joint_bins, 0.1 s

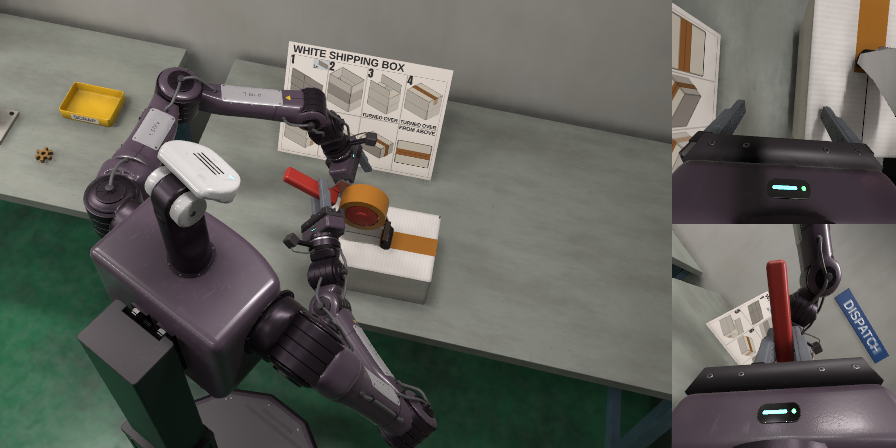R joints 18 38 -69 118 29 -3 -34, 463 59 258, 72 67 17, 22 -45 86, 22. L joints 88 27 -105 75 -47 11 -102, 605 39 127, 17 -43 -89, -90 -43 4, 110. Torso joints 821. Base. Camera -321 -554 1639, 44 32 -84, 62 -79 3

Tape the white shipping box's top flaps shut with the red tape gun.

128 123 124 125 129 127 116 0 128 128 128 128 128 128 128 254 128 128 128 128
